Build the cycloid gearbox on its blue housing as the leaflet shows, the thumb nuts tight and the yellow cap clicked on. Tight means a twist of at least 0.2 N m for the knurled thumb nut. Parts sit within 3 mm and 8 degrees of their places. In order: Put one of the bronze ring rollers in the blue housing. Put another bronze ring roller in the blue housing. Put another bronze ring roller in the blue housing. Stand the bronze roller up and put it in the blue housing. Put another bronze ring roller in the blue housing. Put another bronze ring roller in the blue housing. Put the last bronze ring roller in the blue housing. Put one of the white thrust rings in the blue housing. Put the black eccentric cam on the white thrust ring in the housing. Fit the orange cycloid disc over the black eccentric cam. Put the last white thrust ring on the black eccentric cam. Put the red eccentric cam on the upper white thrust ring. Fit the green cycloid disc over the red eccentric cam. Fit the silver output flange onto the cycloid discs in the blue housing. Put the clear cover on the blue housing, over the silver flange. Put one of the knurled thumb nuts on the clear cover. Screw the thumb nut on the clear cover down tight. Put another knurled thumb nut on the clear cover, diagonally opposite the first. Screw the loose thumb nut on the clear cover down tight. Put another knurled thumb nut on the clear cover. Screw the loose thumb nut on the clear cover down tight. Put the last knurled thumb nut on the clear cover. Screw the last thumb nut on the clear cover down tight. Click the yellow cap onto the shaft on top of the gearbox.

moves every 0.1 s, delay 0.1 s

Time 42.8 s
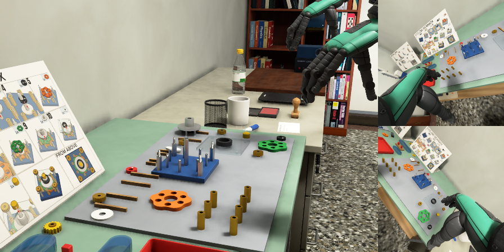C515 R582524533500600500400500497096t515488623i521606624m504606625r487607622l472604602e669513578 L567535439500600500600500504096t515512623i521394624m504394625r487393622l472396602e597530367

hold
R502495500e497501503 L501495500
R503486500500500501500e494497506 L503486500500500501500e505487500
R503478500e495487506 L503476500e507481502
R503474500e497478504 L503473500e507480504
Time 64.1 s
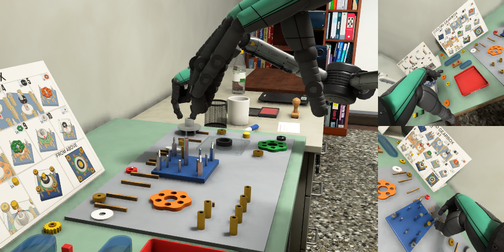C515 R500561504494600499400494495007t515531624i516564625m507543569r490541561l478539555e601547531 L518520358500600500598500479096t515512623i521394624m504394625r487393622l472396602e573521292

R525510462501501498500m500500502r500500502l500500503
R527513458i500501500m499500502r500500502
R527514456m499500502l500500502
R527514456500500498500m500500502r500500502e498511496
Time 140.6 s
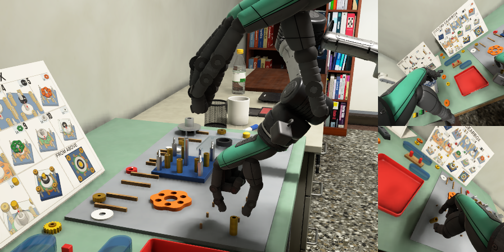C515 R521583421501600499408501538015t515526625i515568626m506543574r490540566l479539560e561512493 L518520358500600500598500479096t515512623i521394624m504394625r487393622l472396602e572521292

R500513501
R501507500
R501502500
hold
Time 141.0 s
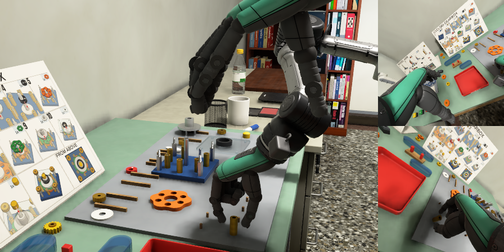C515 R521587422501600499408501538015t515526625i515568626m506543574r490540566l479539560e561515493 L518520358500600500598500479096t515512623i521394624m504394625r487393622l472396602e572521292

Rt500504500i500495500
Rt500506500i500493500
Ri500493500
Rt500505500i500492500
Rt500505500i501492500
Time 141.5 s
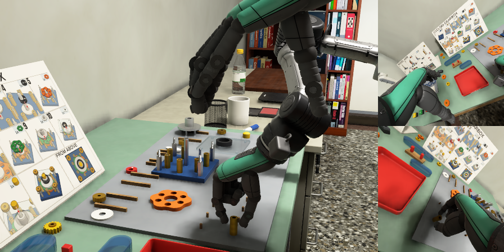C515 R521587422501600499408501538007t515531625i515563626m506543574r490540566l479539560e561515493 L518520358500600500598500479096t515512623i521394624m504394625r487393622l472396602e572521292

Rt500505500i501492500
Rt500502499i501495498
Rt501507497i502491496m500500499r500500499l500500499
Rt501513495i502486494m500500497r500500497l500500497
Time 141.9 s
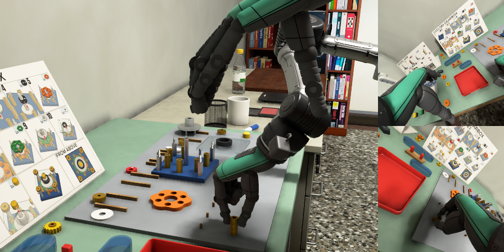C515 R521587422501600499408501538003t515532625i516557627m506543574r490540566l479539560e561515493 L518520358500600500598500479096t515512623i521394624m504394625r487393622l472396602e572521292

Rt502517494i502485494
Rt502516495m500500497r500500497
Rm500500497r500500497l501501498
Rm500500497r500500497l501501498
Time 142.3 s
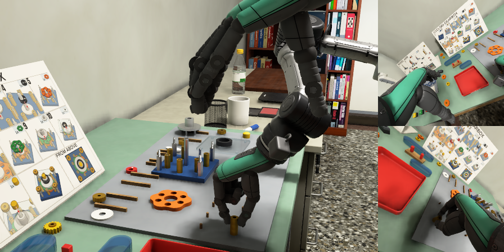C515 R521587422501600499408501538001t515534624i516557626m506543571r490540563l479539557e561515493 L518520358500600500598500479096t515512623i521394624m504394625r487393622l472396602e572521292

Rm500500497r500500497l501501498
Rm500500497r500500497l500500498
R500498500
R500488500m500500497r500501497l500500498
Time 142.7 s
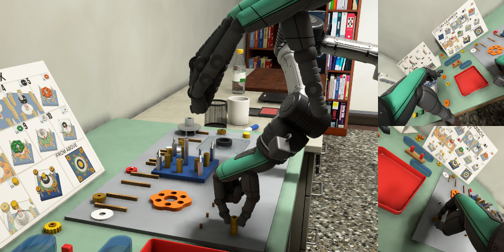C515 R521587422501600499408501538001t515534624i516557626m506544568r490540560l479540554e561515493 L518520358500600500598500479096t515512623i521394624m504394625r487393622l472396602e572521292

R500478503
R498474515500501500500t502514496m500500497l500501498
R495476529500503500500
R493480541500505500500t502515495m500501498r499501499
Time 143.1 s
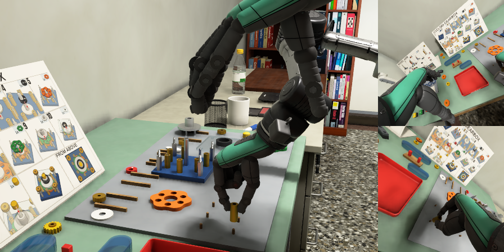C515 R520580424501600500408501539002t515534624i516557626m506544565r491541557l479541552e563512496 L518520358500600500598500479096t515512623i521394624m504394625r487393622l472396602e572521292

R492484550500506500500
R491487554500506500500e527494536
R491487554500506500500r500502499
R491486553501506499500
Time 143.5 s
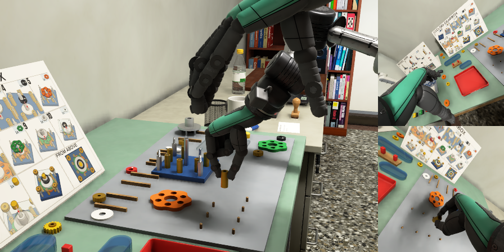C515 R517573444500600499411501546002t515534624i516557626m506545563r490542556l478541551e573509511 L518520359500600500598500479096t515512623i521394624m504394625r487393622l472396602e572521292

R491486554501506499500
R491486554500506500500
R491486554500506500500
R491487554501506500500
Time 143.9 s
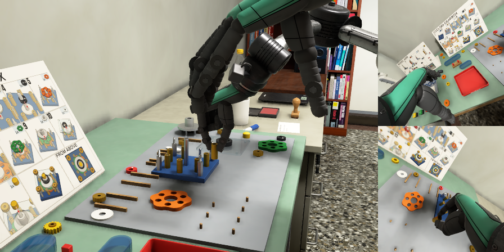C515 R513567470501600499416501554002t515534624i516557626m506545563r490543556l478541551e588510525 L518520358500600500598500479096t515512623i521394624m504394625r487393622l472396602e572521292

R491487553501506500500
R491487552500506500500
R491488550500506500500e519502510
R493497542501505500500e514501507
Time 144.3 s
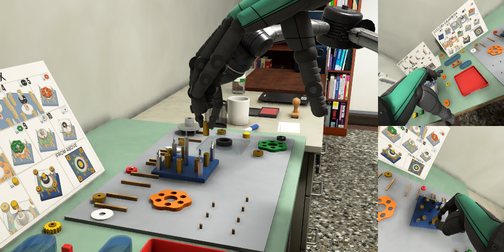C515 R510562490501600499420501560002t515534624i516557626m506545563r490543556l478541551e596512530 L518520358500600500598500479096t515512623i521394624m504394625r487393622l472396602e572521292

R495509532501504500500
R497523518
R499532506
R500529500
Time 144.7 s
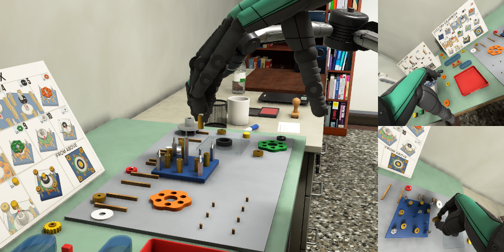C515 R508565504501600499424502565002t515534624i516557626m506545563r490543556l478541551e600514532 L518520358500600500598500479096t515512623i521394624m504394625r487393622l472396602e572522292

R500519499500500501500
R500509499
hold
hold
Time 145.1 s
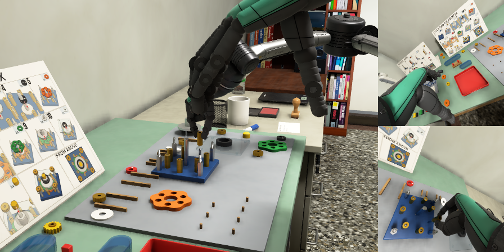C515 R508574504501600499424501565002t515534624i516557626m506545563r490543556l478541551e600517533 L518520358500600500598500479096t515512623i521394624m504394625r487393622l472396602e572522292

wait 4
R501500500
R501502499501500501500
R501504499502500501500
R500505499
